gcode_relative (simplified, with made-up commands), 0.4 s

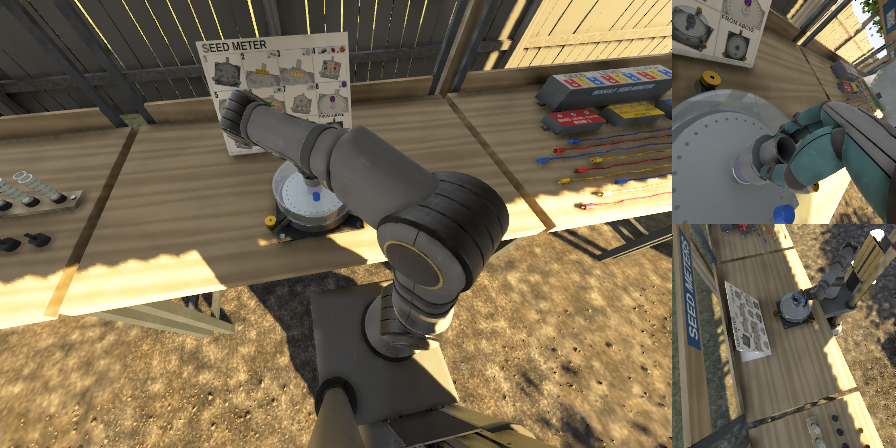R 409 135 130, 2 -3 -100, 50 -86 4, 26, tips 13 19 105, 20 58 105, 6 57 105. Base. Head -10 58. Camera 8 147 519, 52 -9 -85, -17 -98 0

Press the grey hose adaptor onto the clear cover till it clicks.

G91 G1 X0.0 Y0.0 Z0.0 A0.0 B0.0 C0.0 S27.9
M100 (thumb) -3.6 -36.4 15.0
M100 (index) 3.0 19.4 6.2
M100 (middle) 1.0 17.7 6.9
